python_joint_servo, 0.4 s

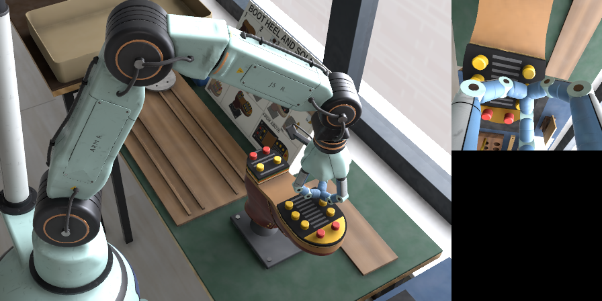R joints 24 12 99 4 60 -9, 417 -185 1043, 1 0 -100, 96 -30 1, 0, tips 0 -8 132, 6 4 133, -7 4 133. Torso joints 249. Base. Camera -130 -738 1947, 35 60 -72, 86 -50 1
arm.servo_j([0.423, 0.205, 1.734, 0.076, 1.052, -0.155])
arm.gripper.move(0.000)
arm.move_thumb(0.000, -0.008, 0.132)
arm.move_index(0.006, 0.004, 0.133)
arm.move_middle(-0.007, 0.004, 0.133)
torso.move(0.249)
base.move(0.000, 0.000, 0.000)

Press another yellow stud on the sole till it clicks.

arm.servo_j([0.438, 0.246, 1.739, 0.080, 1.009, -0.176])
arm.move_thumb(0.000, -0.005, 0.131)
arm.move_index(0.002, 0.003, 0.130)
arm.move_middle(-0.002, 0.002, 0.129)
